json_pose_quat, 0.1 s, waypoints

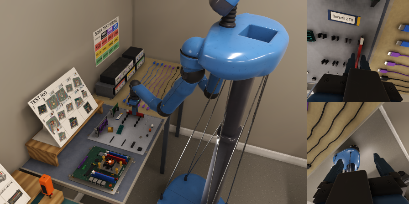R 360 -411 95, 0 0 -100, -29 -96 0, 94. L 535 44 32, 0 0 -100, 24 -97 0, 19. Base. Camera -344 1247 1178, 42 -70 -58, -83 -55 5
{"right": {"position": [0.360, -0.411, 0.095], "rotation": [0.002, -0.989, 0.148, -0.001], "gripper": 0.094}, "left": {"position": [0.535, 0.044, 0.032], "rotation": [0.001, 0.992, 0.123, -0.003], "gripper": 0.019}, "base": [0.000, 0.000, 0.000]}

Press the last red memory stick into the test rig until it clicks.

{"left": {"position": [0.534, 0.044, 0.032], "rotation": [-0.001, 0.993, 0.120, 0.000], "gripper": 0.000}}
